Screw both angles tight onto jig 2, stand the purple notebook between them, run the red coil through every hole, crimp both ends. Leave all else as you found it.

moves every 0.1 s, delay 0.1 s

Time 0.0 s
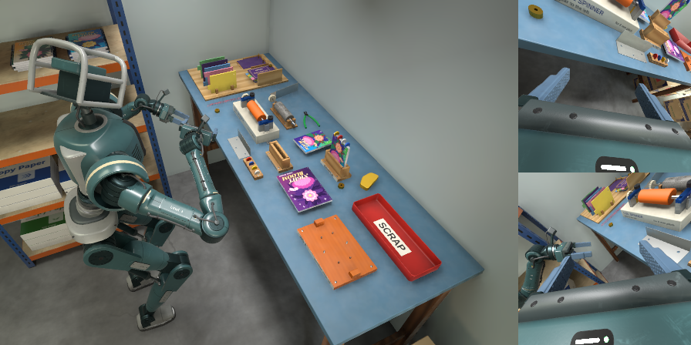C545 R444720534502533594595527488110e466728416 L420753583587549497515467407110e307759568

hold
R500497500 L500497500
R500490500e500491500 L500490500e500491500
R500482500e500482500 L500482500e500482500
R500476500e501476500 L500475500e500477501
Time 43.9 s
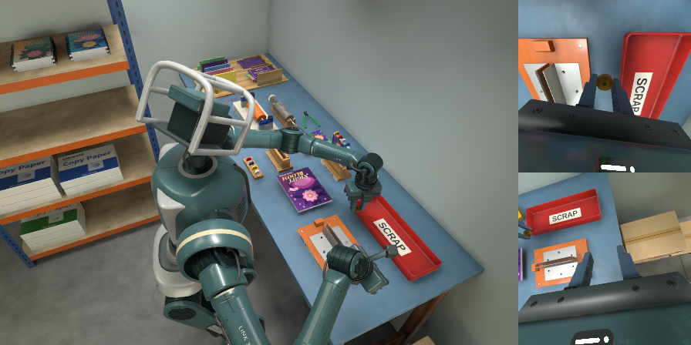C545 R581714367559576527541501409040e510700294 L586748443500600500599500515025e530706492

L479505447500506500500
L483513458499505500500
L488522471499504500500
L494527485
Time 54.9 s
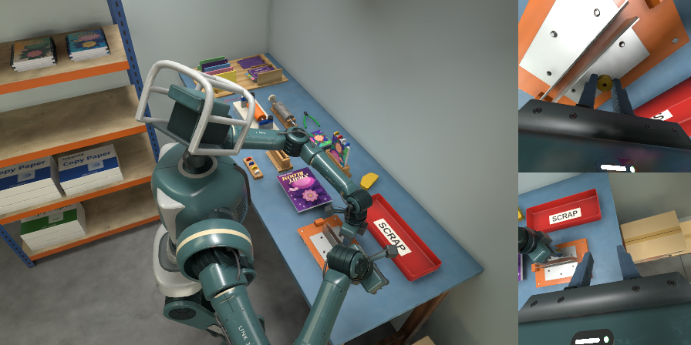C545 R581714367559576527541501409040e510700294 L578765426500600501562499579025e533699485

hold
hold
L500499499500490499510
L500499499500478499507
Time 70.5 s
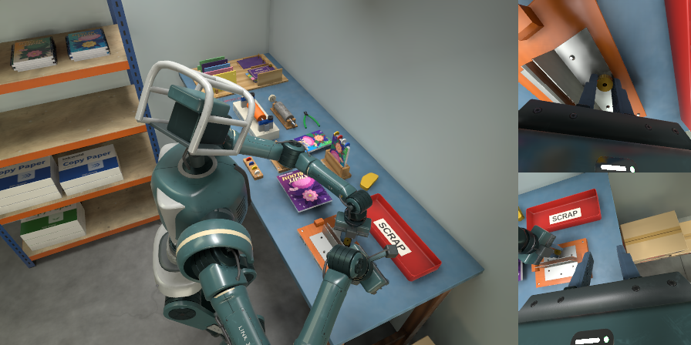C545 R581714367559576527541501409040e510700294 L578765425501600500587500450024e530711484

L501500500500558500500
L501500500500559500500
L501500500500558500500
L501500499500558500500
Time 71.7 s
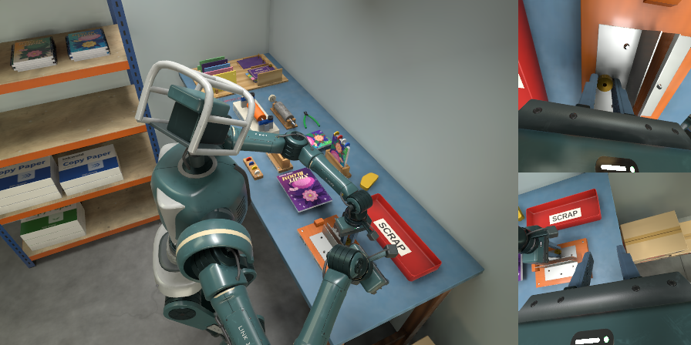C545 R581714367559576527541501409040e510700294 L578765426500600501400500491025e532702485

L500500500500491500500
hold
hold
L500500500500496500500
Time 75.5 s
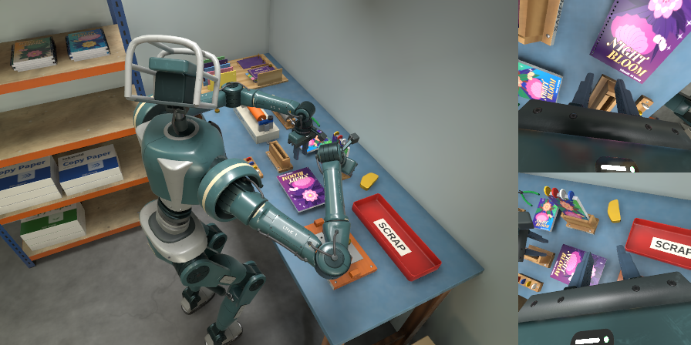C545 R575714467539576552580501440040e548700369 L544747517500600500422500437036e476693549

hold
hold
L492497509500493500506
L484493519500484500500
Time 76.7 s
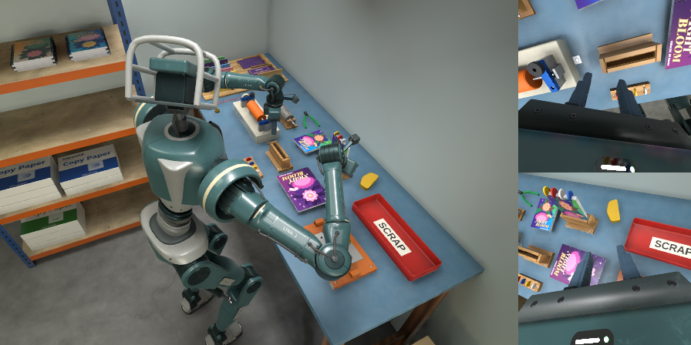C545 R575714467538576552580501440040e548700368 L514737553500600500508500400042e442691575

L461499546500462501500
L461499547500463500500
L461500547500464500500
L460500546500464500500
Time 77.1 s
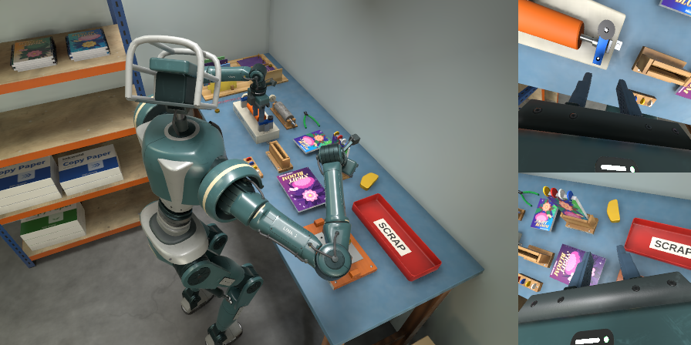C545 R575714467538576552580501440040e548700368 L497736573500600500559500419042e423691579

L461500546500464500500
L461500546500464500500
L461503546500462500500
L461507546500460500500
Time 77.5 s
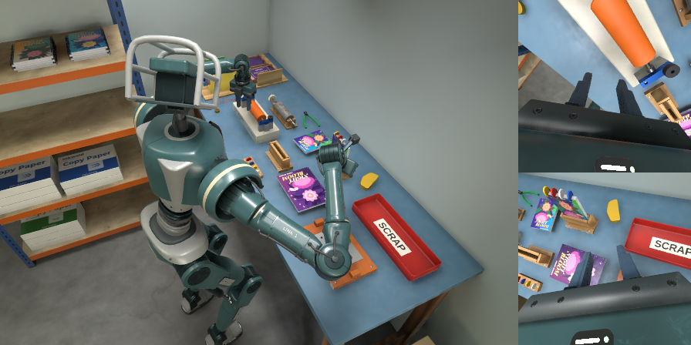C545 R575714467538576552580501440040e548700368 L481737592500600500592500461042e407690579

L461511546500462500500
L463516545500466500500
L464522543500467501500
L465526542500466500500
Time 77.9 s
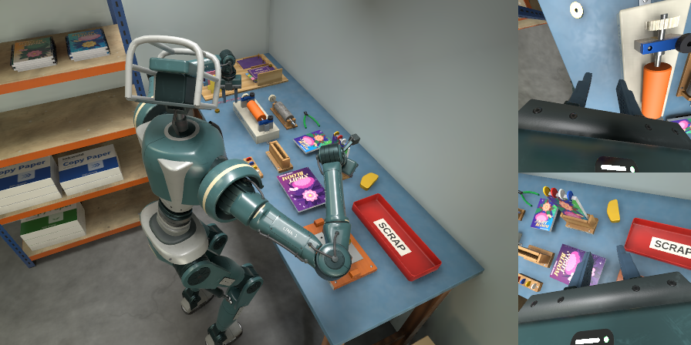C545 R575714467538576552580501440040e548700368 L465743611500600500599500513042e397691578

L465528541500465500500
L467528539500465500500e495502498
L473528531500470500500
L482528522501476500500
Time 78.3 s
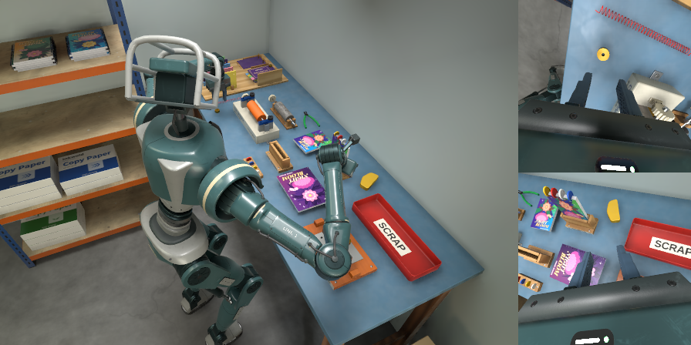C545 R575714467538576552580501440040e548700368 L451755627500600499581500558042e395693577

L491528511501484500500
L496525505501490500500
L499515501
L500506500500499500500
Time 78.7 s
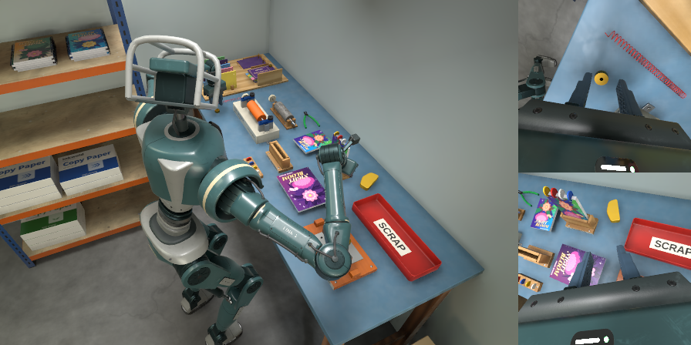C545 R575714467538576552580501440040e548700368 L448765630500600500570500571042e397696577

L501500500
hold
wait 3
L501499500
hold
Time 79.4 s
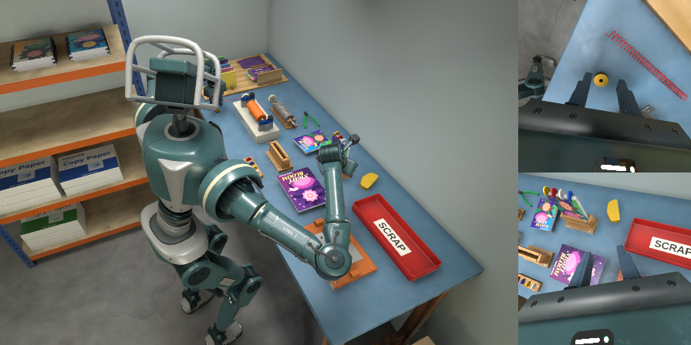C545 R575714467538576552580501440040e548700368 L449765630500600500570500571042e397696577

hold
hold
L500501499
L500503499
L500505498
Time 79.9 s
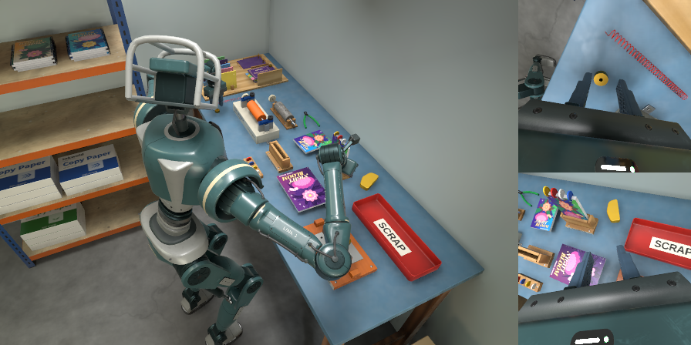C545 R575714467538576552580501440040e548700368 L449765630500600500570500571042e397696577

L500506498
L499505498
L499505498
L499505498
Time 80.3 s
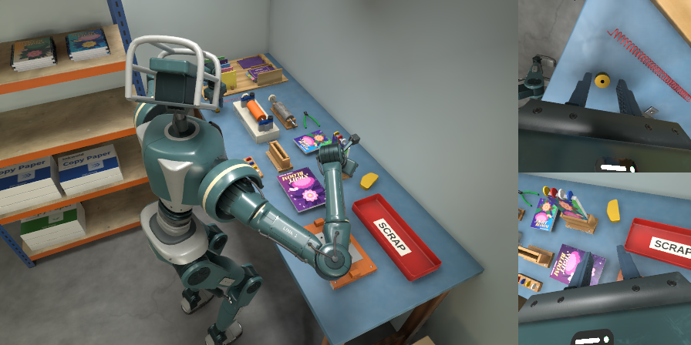C545 R575714467538576552580501440040e548700368 L449768629500600500570500571042e396696577

L500505498500500501500
L500505499
L500506499
L500506499
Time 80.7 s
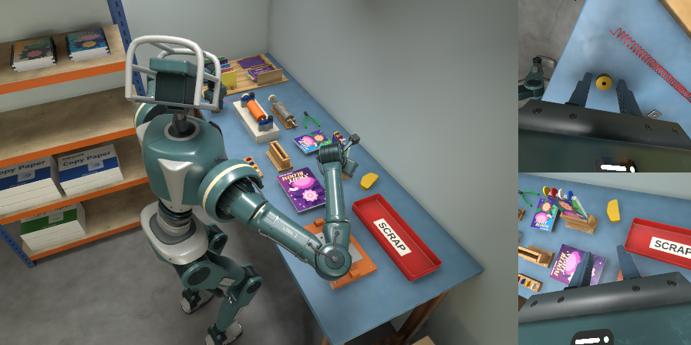C545 R575714467538576552580501440040e548700368 L449770628499600500570500571042e397697577

L500505500
L500505500
L500506500
L500500500
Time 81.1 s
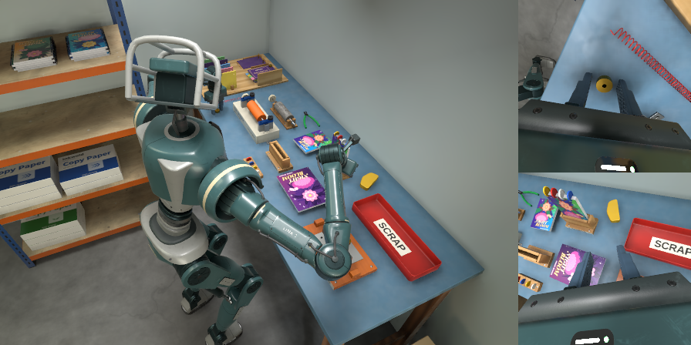C545 R575714466538576552580501440040e548700368 L449771628500600500570500571043e397698577

hold
hold
hold
hold
hold
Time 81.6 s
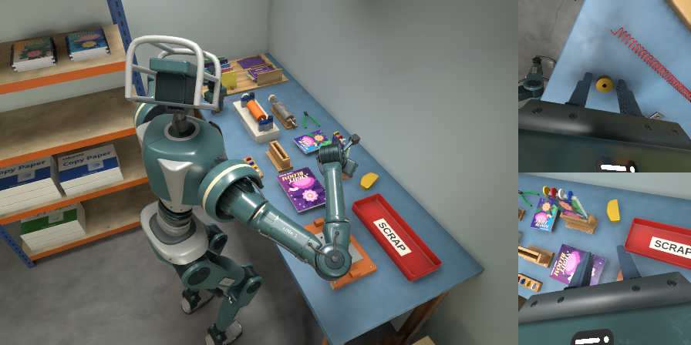C545 R575714467538576552580501440040e548700368 L449771628499600500570500571042e397698577

L500498500
L500497500500500500460
L500497500500500500460
L500498500500500500460
hold
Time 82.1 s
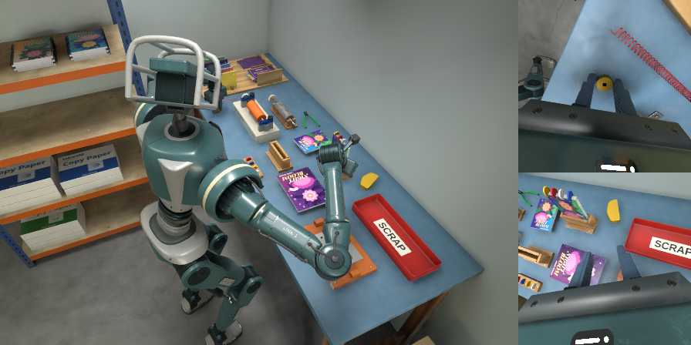C545 R575714467538576552580501440040e548700368 L449770628499600500570500571026e397697577

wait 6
L500501500
L499501500
hold
hold
L500500500
L500498500
L500490500
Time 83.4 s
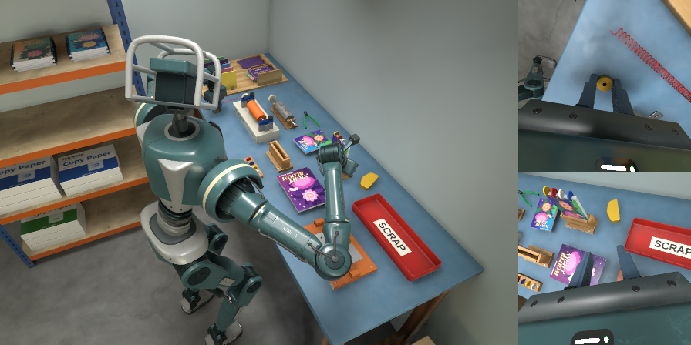C545 R575714467538576552580501440040e548700368 L449770628499600500570500571025e397697577

L500481500
L500476500
L500478500
L500486500
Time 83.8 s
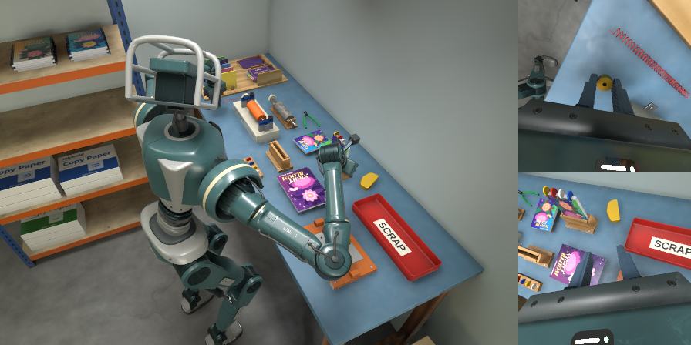C545 R575714467538576552580501440040e548700368 L449761628499600500570500571025e395695577

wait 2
L500500500
hold
B499498500
B497495500
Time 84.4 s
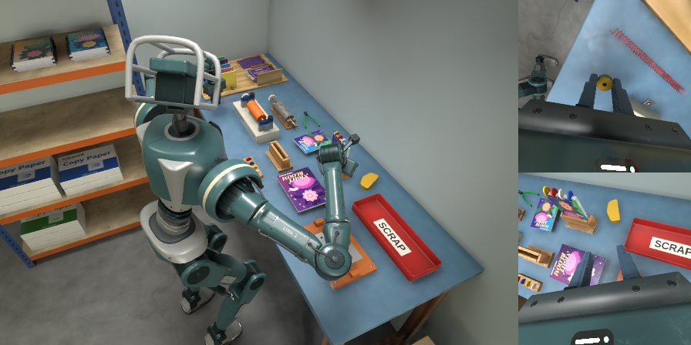C545 R575714467538576552580501440040e548700368 L449760628499600500570500571025e395694576

B495492500
B493489500
B490485501
B488482501
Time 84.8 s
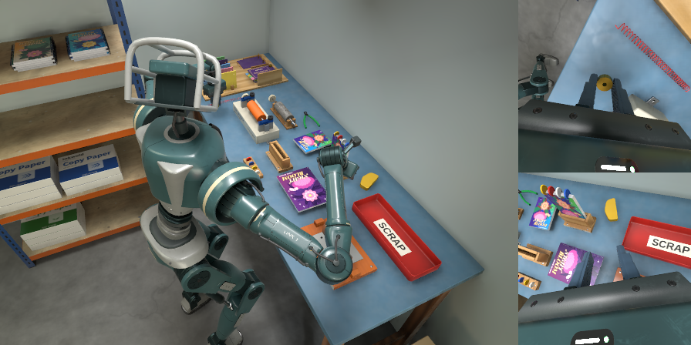C545 R575714462538576552580501440040e548700363 L449760624499600500570500571025e395694571

B486479500
B485476500
B483473501
B482471501
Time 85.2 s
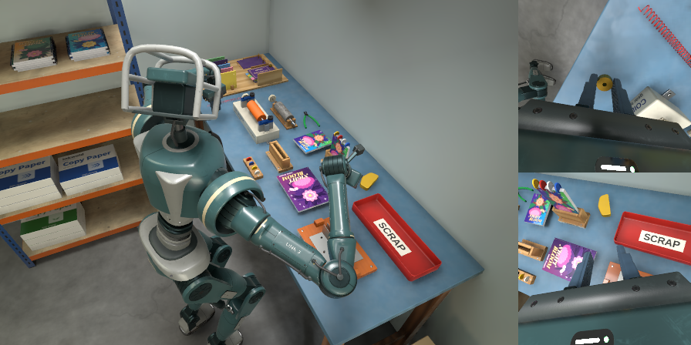C545 R576714452538576552580501440040e549700352 L450760613499600500570500571025e396694559

B480469501
B479467501
B477464501
B476463501
